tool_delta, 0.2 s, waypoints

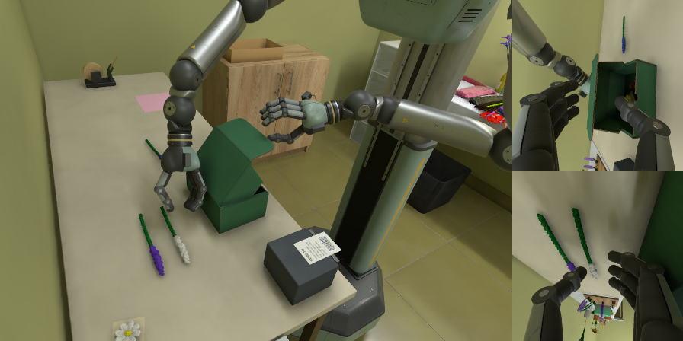R -136 543 573, 7 86 -50, 87 19 45, 32, tips 0 -26 145, 23 24 147, 0 24 147, -23 24 146. L 76 384 721, -94 33 -6, 31 93 21, 54, tips 0 36 145, 23 -37 147, 0 -36 147, -23 -36 147. Base. Camera 602, 6 59 81, 100 -10 0

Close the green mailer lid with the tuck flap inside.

R500500500500500500501t500500500i500500500m500500500r500500500 L504472491490504494511t500506500i500496500m500495500r500495500 B500500500
